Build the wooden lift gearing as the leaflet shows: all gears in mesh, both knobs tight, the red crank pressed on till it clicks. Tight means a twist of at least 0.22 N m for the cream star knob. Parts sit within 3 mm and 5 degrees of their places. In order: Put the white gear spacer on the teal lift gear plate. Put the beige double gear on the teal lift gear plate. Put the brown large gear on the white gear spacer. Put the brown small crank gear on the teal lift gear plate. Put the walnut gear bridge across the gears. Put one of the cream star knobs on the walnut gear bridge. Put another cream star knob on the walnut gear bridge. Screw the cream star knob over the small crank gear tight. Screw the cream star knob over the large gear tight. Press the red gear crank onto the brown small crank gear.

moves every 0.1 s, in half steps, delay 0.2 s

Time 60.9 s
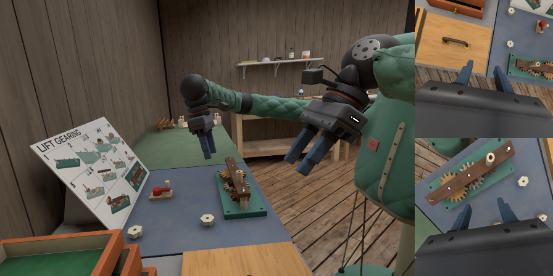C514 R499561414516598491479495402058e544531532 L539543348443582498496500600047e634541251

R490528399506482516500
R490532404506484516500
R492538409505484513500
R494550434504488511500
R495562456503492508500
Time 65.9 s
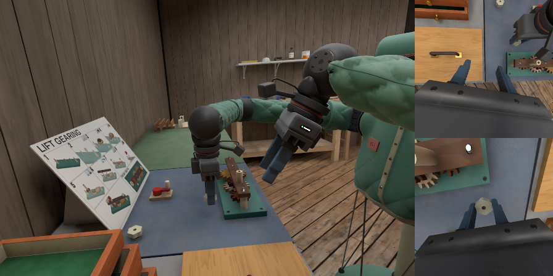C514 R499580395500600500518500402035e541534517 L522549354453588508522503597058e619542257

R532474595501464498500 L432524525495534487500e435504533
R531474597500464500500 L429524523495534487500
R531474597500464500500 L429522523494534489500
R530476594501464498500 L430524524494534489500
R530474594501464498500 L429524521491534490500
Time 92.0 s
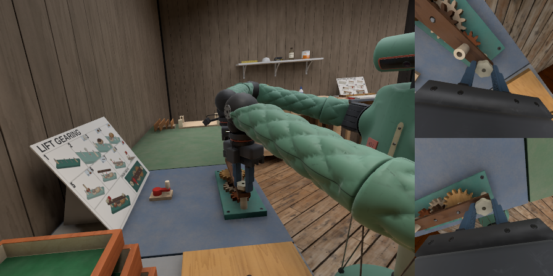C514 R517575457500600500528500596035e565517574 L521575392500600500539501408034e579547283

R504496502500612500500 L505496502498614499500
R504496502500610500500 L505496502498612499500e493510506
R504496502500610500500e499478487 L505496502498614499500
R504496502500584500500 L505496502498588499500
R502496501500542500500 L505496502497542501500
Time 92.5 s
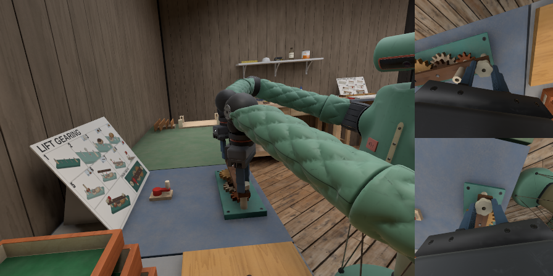C514 R517575457500600500597500524035e567509573 L521575392500600501440501420034e579549284

L505496502497512501500
hold
hold
R502496501500500500511 L505496502500500500512
hold
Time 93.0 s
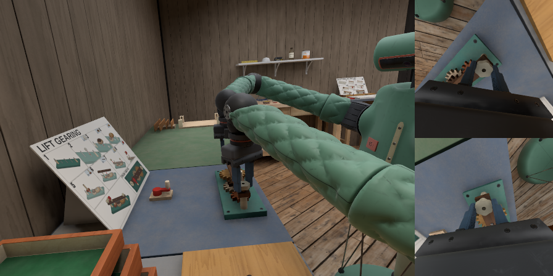C514 R517575457500600500600500495035e568508572 L521575392500600500420500440034e579549284

hold
hold
R502498501500474500500 L502498501500476500500
R501498503500430500500 L502498501500432500500
R503498503500400500500e488532501 L501496503499400502500
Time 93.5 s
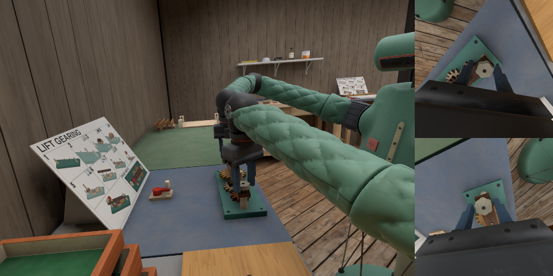C514 R517575456500600500600500502046e567508572 L521575391500600501424501435046e579549284

R503498503500392500500 L501496503499390502500
R502496501500390500500 L504496502500388500500
R502498501500388500500e486534498 L504498502500388500500e497496503
R502498501500388500500 L502498501500390500500
R504498502500388500500 L502496501502388501500
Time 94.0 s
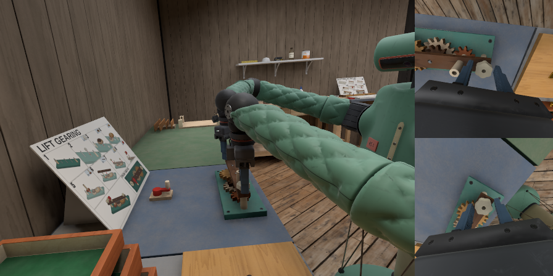C514 R517575457500600500553500585046e565516573 L521575392500600500512500401046e579547284

R503498503500390500500e490530498 L501496503502390501500e497494503
R502498501500390500500 L501496503500388500500
R502498501500390500500 L504496502500390500500
R502498501500388500500e488530497 L504498502500388500500e498494505
R501498503500392500500 L502496501499390502500
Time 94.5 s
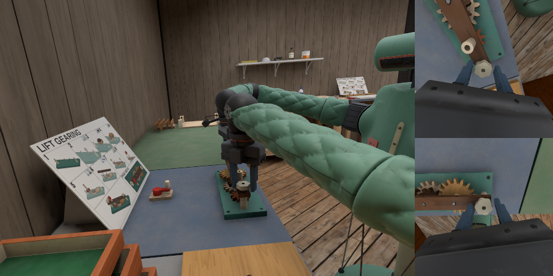C514 R517575457500600500453500588046e564522574 L521575392500600500592500461046e580545283

R504496502500390500500 L501496503499388502500
R504498502498390499500e491526496 L501496503502390501500e498494505
R502498501498390499500 L501496503502390501500
R501496503500390500500 L504496502500390500500
R503498503500392500500 L504498502500392500500
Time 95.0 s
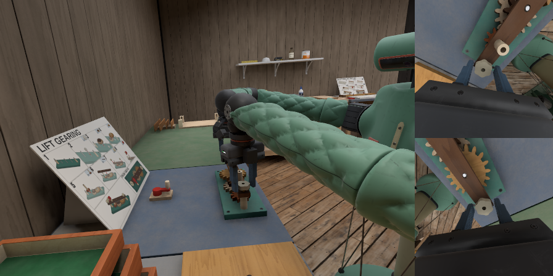C514 R517575457500600500400500505046e562528574 L521575392500600500580500560046e580542283

R502498501500390500500e492522494 L502496501499390502500e496490505
R502498501500390500500 L501496503499390502500
R504496502500392500500 L503496503500390500500
R503498503500390500500e493524495 L504498502500390500500e496492505
R502498501500392500500 L502496501500392500500
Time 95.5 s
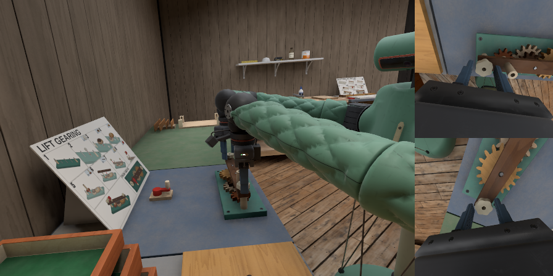C514 R517575457500600500445500417046e561533574 L521575392500600500488500599046e581539283

R502496501500390500500 L502496501500390500500
R502498501500390500500e493520495 L501498503500388500500e496492505
R501498503500392500500 L501496503499390502500
R501496503500390500500 L503494503499388502500
R504498502500388500500e493522495 L504496502500388500500
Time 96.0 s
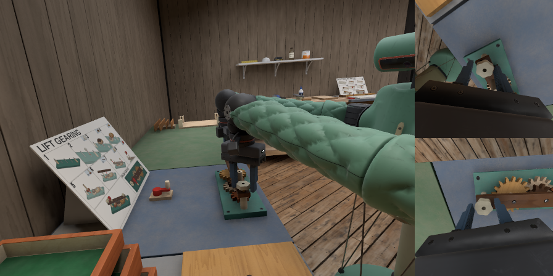C514 R517575457500600500542500409046e560537574 L521575391500600500409500542046e582535283

R504498502500414500500 L502498501500416500500
R502496501500458500500 L502498501500460500500
L503498503500490500500
hold
hold
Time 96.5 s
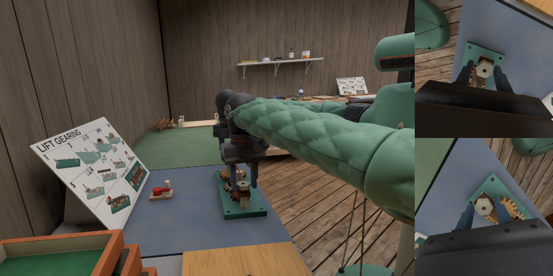C514 R517575457500600500587500450046e560540573 L521575391500600500402500482046e582534283

hold
R503498503500500500460 L502496501500500500460
R501498503500500500460 L502496501500500500460
R502498501500500500460 L504496502500500500460
R502496501499500502490
R502496501499500502490
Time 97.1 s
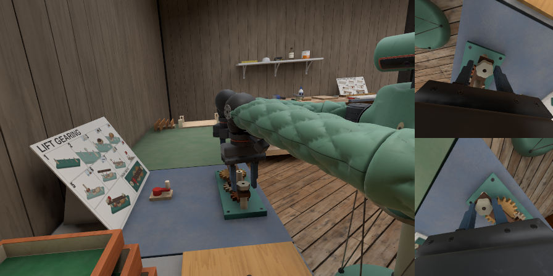C514 R517575457500600501586500450034e560540573 L521575392501600500402501482046e582534283

R502496501500500500490
L501496503499500502460
L505496502500500500490
R502496501500508500500 L505496502500508500490
R502496501500546500500 L505496502500546500490e493504506
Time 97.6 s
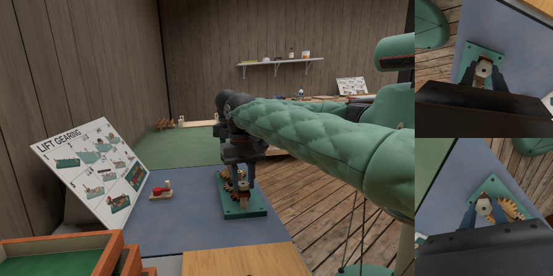C514 R517575457500600500587500450034e560540574 L521575391500600500402500482034e582534283

R502496501500588500500 L505496502500588500500
R502496501499608502500e499492497 L505496502500608500500
R502496501499612502500 L505496502500614500500
R502496501500612500500e498490495 L507496503500614500500
R502496501500610500500 L507496503498612499500
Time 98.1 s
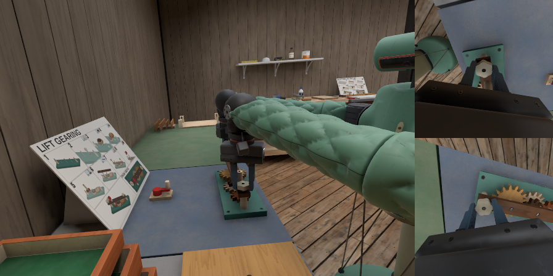C514 R517575457500600500529500404034e560537574 L521575391500600500416500554034e582536282

R501496503500610500500e500488496 L507496503498612499500e490514507
R501496503500612500500 L507496503498612499500e490514507
R501496503500610500500 L507496503498612499500e491516505
R501496503500610500500 L508496501498614499500e490516507
R501496503500610500500 L508496501498612499500e490516509
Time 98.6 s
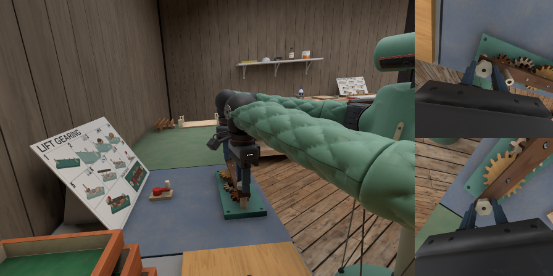C514 R517575457500600500432500426034e561532574 L520575392500600501504499600034e581539282

R501496503500612500500 L508496501498612499500e490516509
R503496503500612500500 L506496501498614499500e490516509
R503496503500610500500 L506496501497614501500
R503496503500612500500 L506496501497614501500
R503496503500610500500e499484493 L506496501497612501500
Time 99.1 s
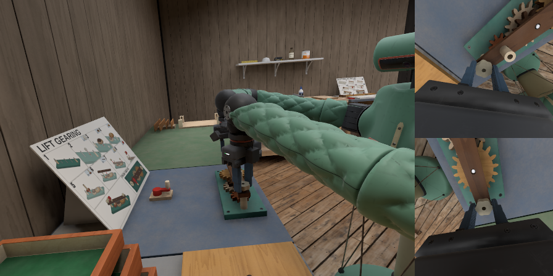C514 R517575457500600500402500521034e563527574 L521576392500600501588499547034e580543283

R503496503500610500500 L506496501497612501500
R503496503501610498500 L506496501497612501500e493510506
R503496503501612498500e500484491 L506496501497614501500
R504496502500612500500 L506496501499614502500
R504496502500610500500 L506496501500612500500
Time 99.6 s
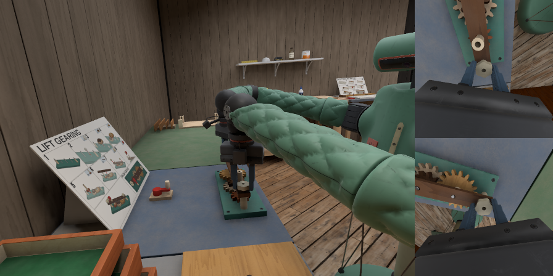C514 R517575457500600500468500595034e564522574 L521576392500600500585500448034e580545283

R504496502500610500500e500482491 L506496501498612499500
R504496502500610500500 L505496502498612499500
R504496502500610500500 L505496502498614499500
R504496502500610500500e500480489 L505496502498614499500e492512508
R504496502500612500500 L505496502498614499500
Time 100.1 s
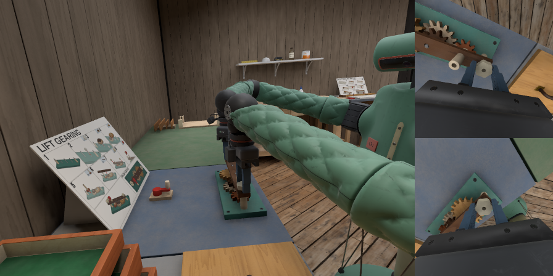C514 R517575457500600500564500577034e566515574 L521576392500600501499501400034e579548284

R504496502500610500500 L505496502498610499500
R504496502500602500500 L505496502498604499500
R502496501500566500500 L505496502497568501500
L505496502497526501500
R502496501500504500500
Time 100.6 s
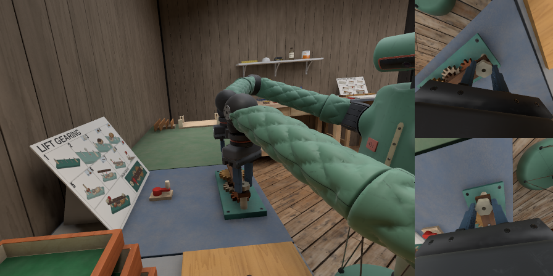C514 R517576457500600500600500497034e567509573 L521576391500600501421501439034e578551284

hold
hold
R502496501500498500512 L505496502497502501512
hold
hold
R504498502500500500500 L504498502500500500500
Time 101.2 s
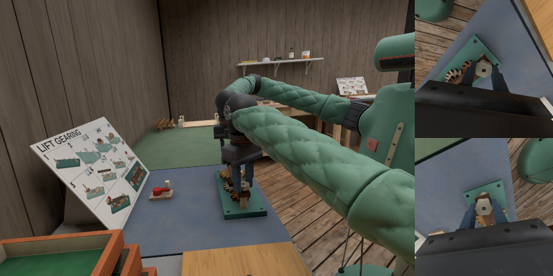C514 R517575457500600500600500496046e567509572 L521576391500600500419501441038e578551284

R501500503500492500500e493506495 L501498503500492500500e494498504
R501500503500456500500e491514496 L499498502500454500500e496494505
R501496503500416500500 L502496501500412500500
R503498503500396500500 L502496501500392500500
R502498501500392500500 L501496503499390502500
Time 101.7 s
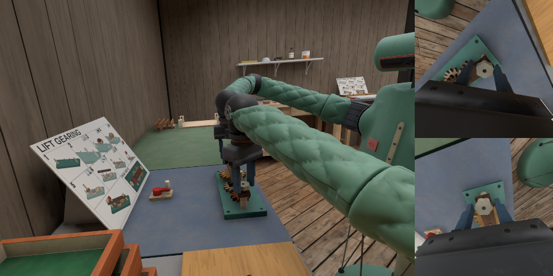C514 R517575457500600500598500518046e567511573 L521576392500600500435500424046e579549284

R502498501500394500500e488530497 L503496503499390502500e495492502
R502496501500394500500 L504496502502390501500
R504496502500394500500 L504496502502390501500
R502498501500394500500e487530499 L502498501500390500500e498494505
R502498501498392499500 L502498501500388500500
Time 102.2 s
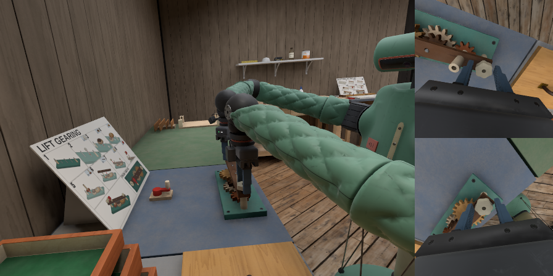C514 R517575457500600500537500593046e565518574 L521576392500600500533500405046e579547283

R504498502498394499500 L502496501500390500500
R503498503500394500500e491528496 L501496503500390500500e494494504
R501498503499392502500 L501496503499388502500
R502496501499390502500 L504496502501388503500
R502496501500392500500e491522496 L504496502502388501500e498494505
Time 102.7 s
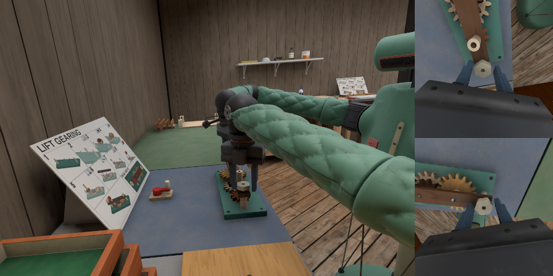C514 R517576457500600500442500582046e563524574 L521576392500600500598500480046e580544283

R502498501500394500500 L502496501500390500500
R502496501500394500500 L501496503500392500500
R503498503500392500500 L503498503500390500500e496494505
R503498503500392500500 L501498503500388500500
R502498501500394500500e492522494 L502496501499388502500
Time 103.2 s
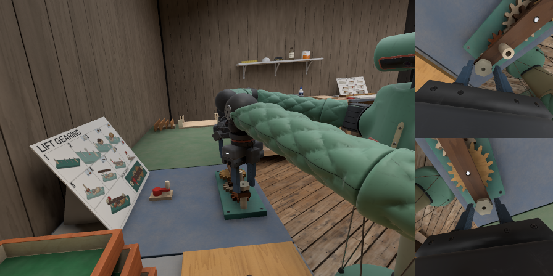C514 R517575457500600500400500494046e562530574 L521576392500600500567500574046e580541283

R502498501500394500500 L504496502499388502500
R502498501500392500500 L504496502500388500500e496492505
R504498502500392500500 L501496503500390500500
R502496501500392500500e493518495 L501496503499390502500
R501498503500400500500 L503498503499388502500e496494505
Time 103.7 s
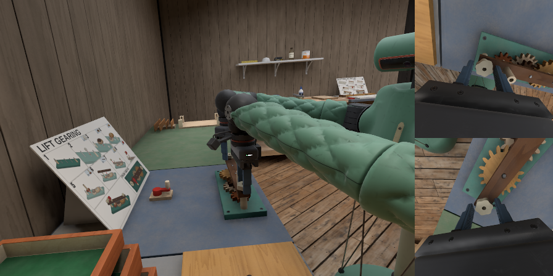C514 R517575457500600500451500413046e561534574 L521576391500600500469500595046e581538283

R501496503500438500500 L504496502502388501500
R504498502500476500500 L502496501502388501500e498490504
L502498501500390500500
L501496503500398500500
R501496503 L501496503500434500500
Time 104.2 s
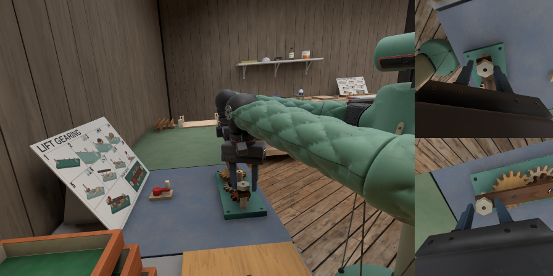C514 R517576457500600500508500400046e561536574 L521576391500600500402500522046e582535282

L504496502500476500500
hold
hold
R502498501500500500494 L501498503500502500494
hold
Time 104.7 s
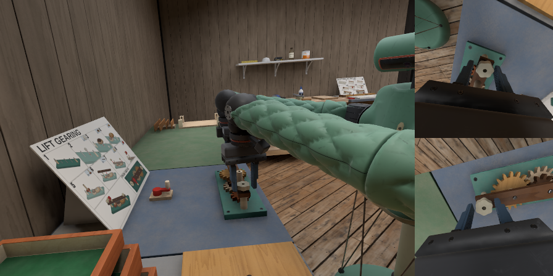C514 R517575457500600500508500400046e561536574 L521576391500600500402500482046e582535282

hold
R503496503500500500494 L502496501500500500494
hold
R504496502500500500494 L505496502500500500494
hold
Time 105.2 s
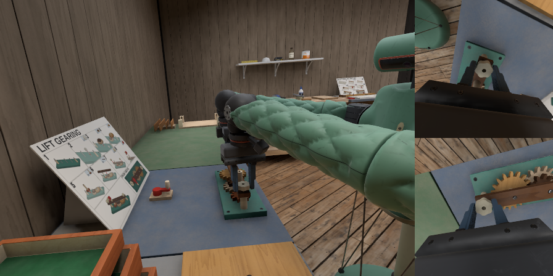C514 R517576457500600500508500400035e561536574 L521576391500600500402500483035e582535282

R504496502499500502494
R504496502500508500500 L505496502500508500500
R504496502500546500500 L505496502500544500500e493504506
R504496502500586500500 L505496502498584499500
R504496502500606500500 L505496502498604499500
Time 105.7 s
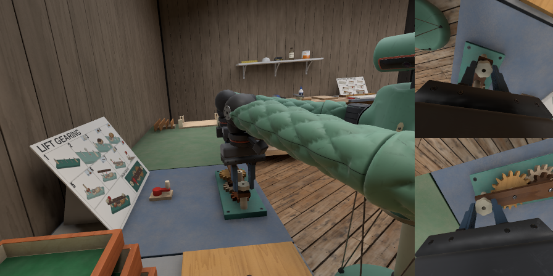C514 R517576457500600500493500400034e561535574 L521576391500600500400500496034e582535282

R504496502500610500500e498492495 L505496502500608500500
R504496502500610500500 L507496503500610500500
R504496502500608500500e500486496 L507496503498610499500e491512505
R504496502500610500500 L507496503498610499500
R504496502500608500500 L507496503498608499500
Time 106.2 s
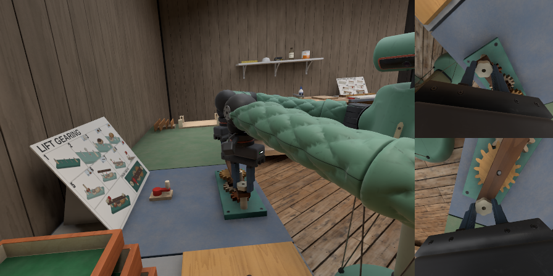C514 R517576457500600500412500453034e562531574 L520576391500600500443500582034e581538282

R504496502500610500500e500486496 L507496503498610499500
R502496501500608500500 L507496503498608499500
R502496501500610500500 L508496501498610499500e490514509
R502496501500610500500 L508496501498610499500e490514509
R502496501500610500500 L508496501498608499500e489514510
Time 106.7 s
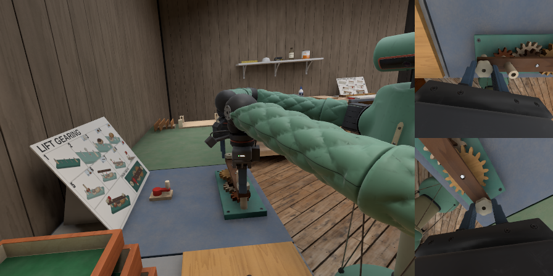C514 R517576457500600500414500551034e563526575 L520576392499600501538500592034e581541283

R502496501500604500500 L508496501498608499500e489516510
R503496503500566500500 L506496501498608499500e489516510
R504496502500526500500 L506496501498610499500
L506496501497608501500
L506496501497608501500e489512510
